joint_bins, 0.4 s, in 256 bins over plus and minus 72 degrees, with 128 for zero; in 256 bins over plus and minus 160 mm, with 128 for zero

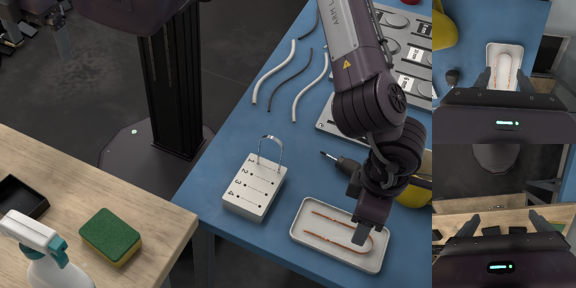R joints 161 1 -122 103 -38 63 -159, 372 51 1088, 0 0 -100, 0 100 0, 110. L joints -17 127 -29 74 -50 44 -2, 348 695 922, 0 4 -100, 100 1 0, 58. Torso joints 635. Camera 805 640 1597, -57 -29 -77, -46 89 0

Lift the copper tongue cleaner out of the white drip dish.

128 128 128 128 128 128 128 255 127 126 128 128 129 126 128 134 128
